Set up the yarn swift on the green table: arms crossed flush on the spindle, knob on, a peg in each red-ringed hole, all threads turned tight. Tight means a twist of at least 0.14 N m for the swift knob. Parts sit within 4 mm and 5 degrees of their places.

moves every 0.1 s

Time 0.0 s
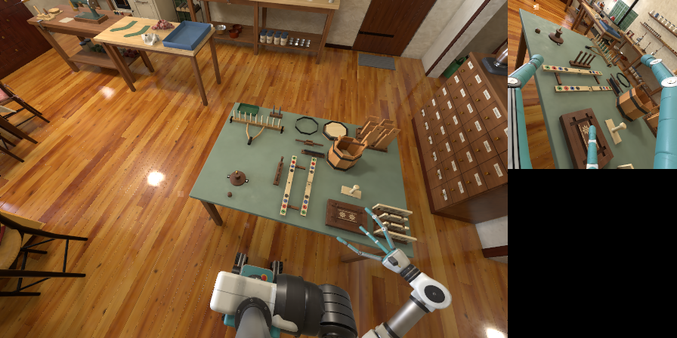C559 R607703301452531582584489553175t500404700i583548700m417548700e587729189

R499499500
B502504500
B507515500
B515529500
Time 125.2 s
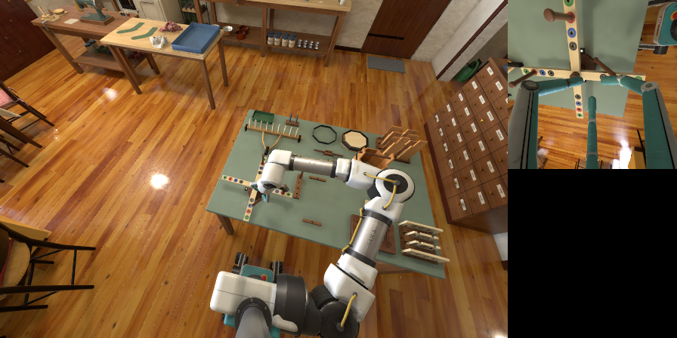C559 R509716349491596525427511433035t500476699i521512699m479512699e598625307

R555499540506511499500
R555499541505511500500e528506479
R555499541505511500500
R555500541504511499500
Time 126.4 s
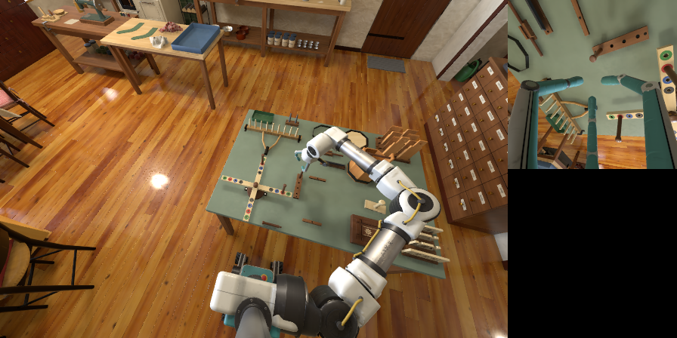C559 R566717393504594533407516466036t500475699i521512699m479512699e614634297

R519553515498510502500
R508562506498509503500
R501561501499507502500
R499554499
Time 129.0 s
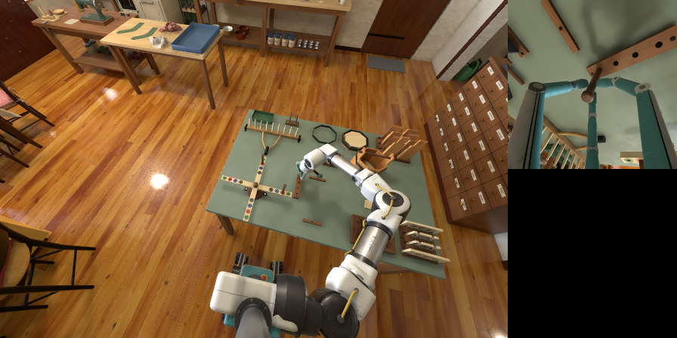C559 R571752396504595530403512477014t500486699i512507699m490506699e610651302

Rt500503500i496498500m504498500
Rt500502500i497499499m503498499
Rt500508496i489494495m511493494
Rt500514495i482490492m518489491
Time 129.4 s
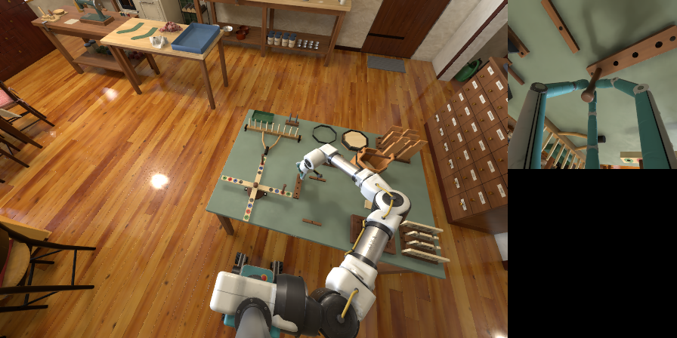C559 R571752396504595530403512477010t500487699i510506699m492505699e610651302

Rt500515494i481488491m520488490
R499497499m518489491
R499492499
R499484499i483488492
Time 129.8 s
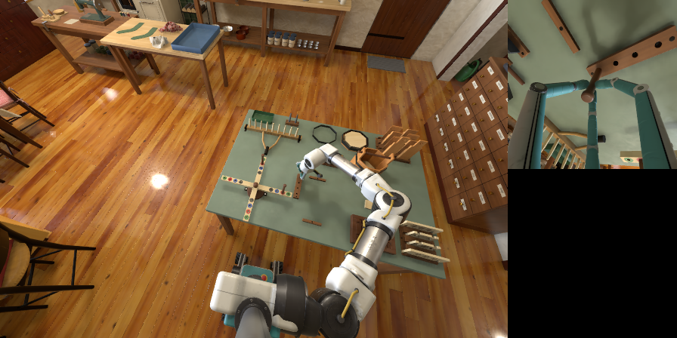C559 R571751396504595530403512477009t500488698i509506698m493504699e611650302

R499471499
R499459499500499500500
R497447499499496500500
R491441499498493500500
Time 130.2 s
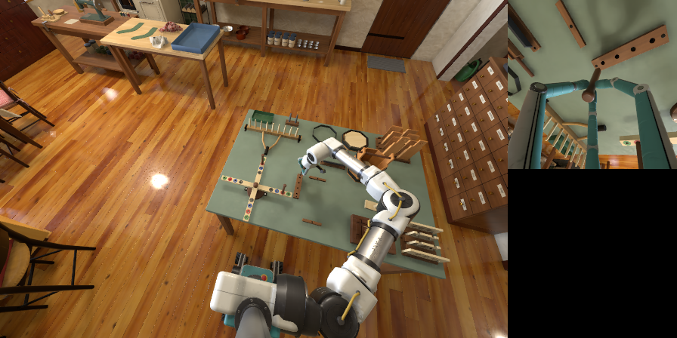C559 R571740396504595530404512476009t500488698i510506698m493504698e612645300

R475447497498491500500
R458459495498490499500
R443476493498490499500e479486516
R435488493498490499500
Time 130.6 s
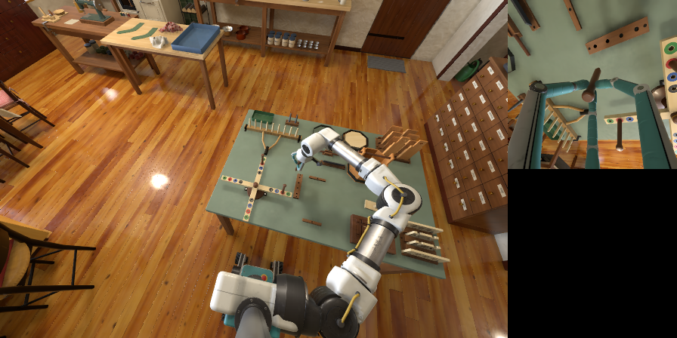C559 R557725395501596528408512464009t500488698i510506698m493504698e609638303

R432496492498490500500
R432499492498489500500i483487492
R432499492498489500500
R432499492498489500500
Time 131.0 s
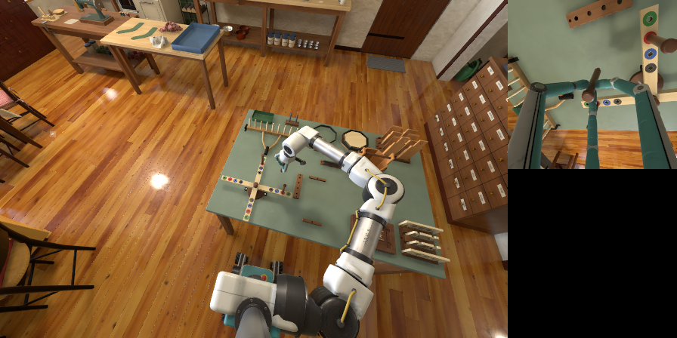C559 R537725392498597526412511453009t500487698i510505698m493504698e598637310

R432499492499490500500
R432499492499490501500
R433499492499490501500e461500519
R433499492499489501500e459500518
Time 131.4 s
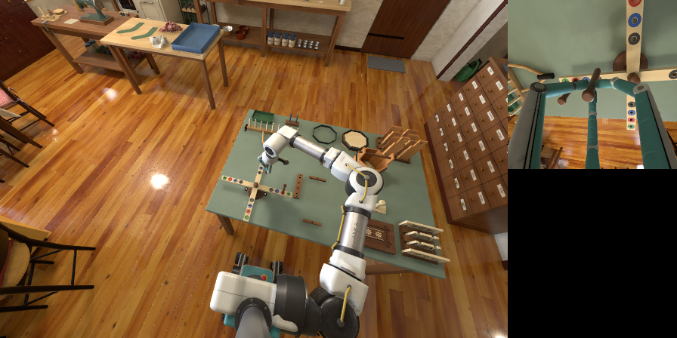C559 R512725389494597524419509442009t500487698i510505698m493504698e586638317

R433498492499489500500e456500517
R432499491500489500500e455504516
R432499491500490501500
R432499492500490501500i484486492m517489492
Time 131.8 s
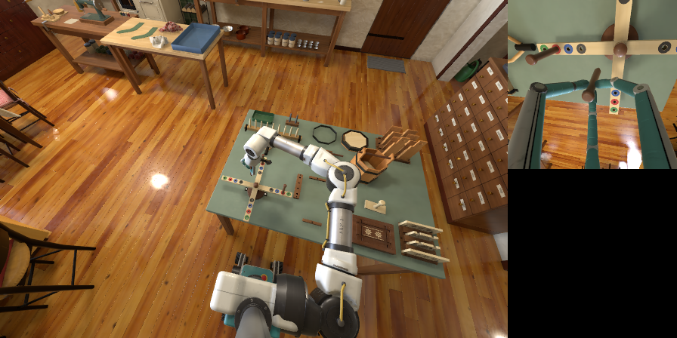C559 R492725387492597522426509433009t500487698i510505698m493504698e571638323

R433499492500490501500
R434500492500490501500
R440502492500491501500
R450504494500492501500
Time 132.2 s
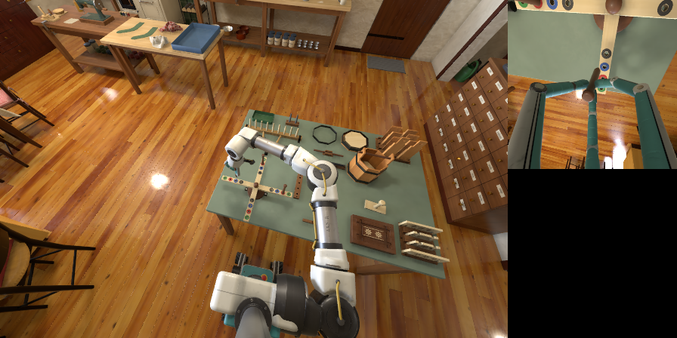C559 R470726385488597520434508425009t500487698i510505698m493504698e555641326

R464508495
R478511497500497500500i483487492m516489492
R489511498500498500500
R496508499
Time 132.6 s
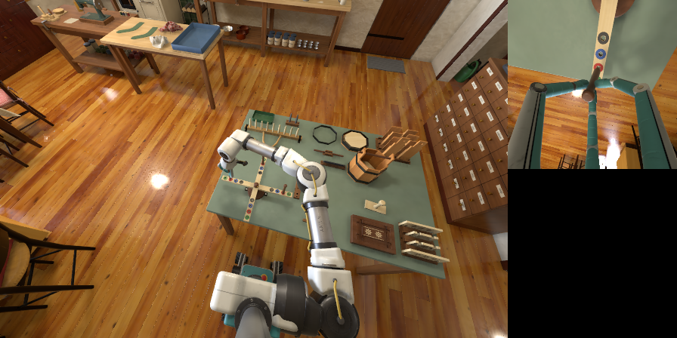C559 R461729384487597519438508422009t500487698i510505698m493504698e547644326

hold
hold
hold
hold
R498500499t500515494m515488493
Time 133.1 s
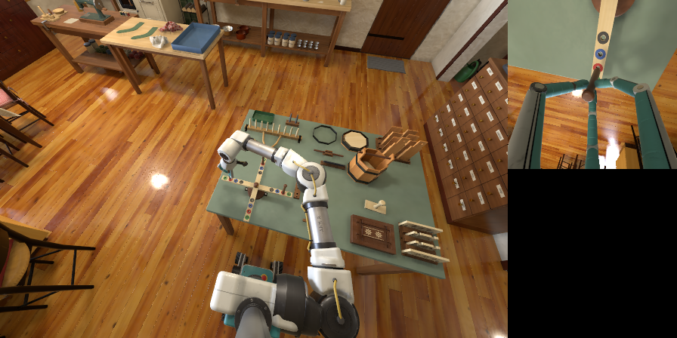C559 R460730384487597519439507421009t500487698i510505698m493504698e547644326

R497501499501500499500
R497502499501500498500
R497502499
R498502499
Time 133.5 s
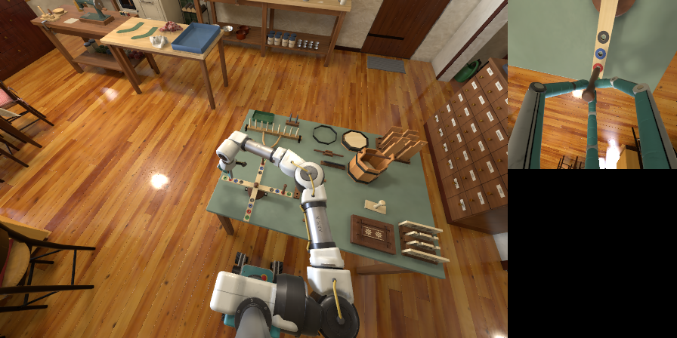C559 R460731384488597520439509421009t500487698i510505698m493504698e545644326

R499502499
R500503499
R500504499
R499505499
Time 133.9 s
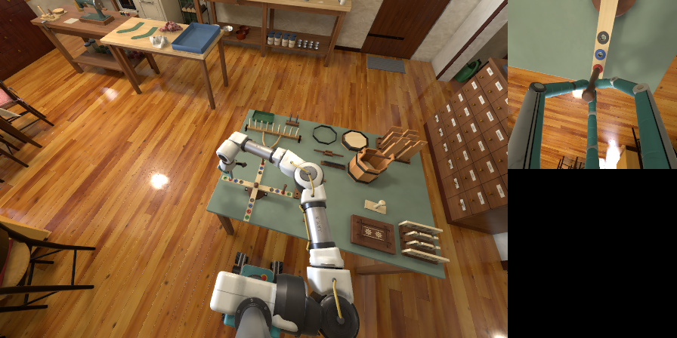C559 R460732384489597520439509421009t500487698i510505698m493504698e545645326

R499505499
R499506499
R499506500
R499507500
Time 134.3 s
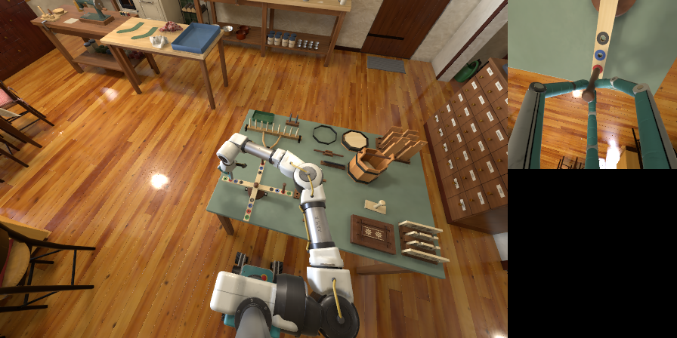C559 R460734384489597520439509421009t500487698i510505698m493504698e545646327

R499506499
R499499499
hold
hold
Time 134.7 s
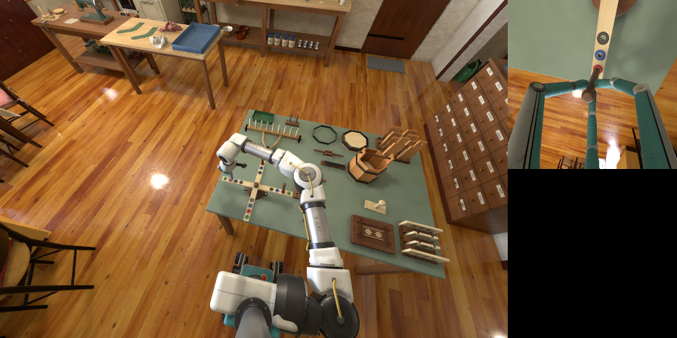C559 R460734384489597520439509421009t500487698i510504698m493503698e545646327

hold
hold
hold
R499495499
R499490499
